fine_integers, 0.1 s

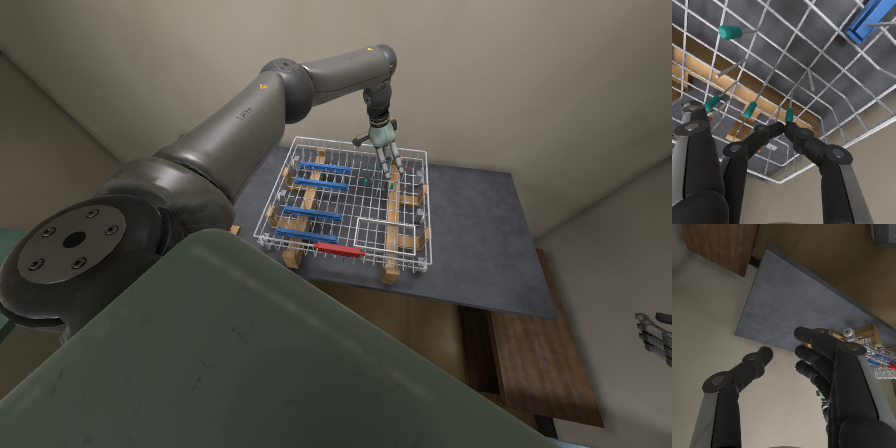R 496 -451 265, 46 45 -77, -81 57 -16, 25, tips 0 -22 145, 23 20 147, 0 21 146, -23 20 147. L 725 227 174, 11 -20 -97, 63 77 -9, 0, tips 0 9 144, 23 -92 138, 0 -7 146, -23 -97 134. Base. Camera 115 35 731, 44 29 -85, 54 -84 0
49602,-45098,26500,-11971,21464,2329,2497,0,-2204,14487,2303,2029,14658,0,2063,14626,-2303,2044,14654,72537,22723,17431,9819,27933,-2352,0,0,864,14396,2303,-9222,13770,0,-659,14616,-2303,-9747,13371,0,0,0

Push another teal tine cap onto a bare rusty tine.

49475,-45105,26604,-11965,21443,2316,2500,0,-2195,14494,2303,2106,14644,0,2044,14635,-2303,2058,14660,70673,24640,19437,10187,27760,-2224,1782,0,2071,14492,2303,-10013,13098,0,-1836,14665,-2303,-10234,12949,-5,4,4
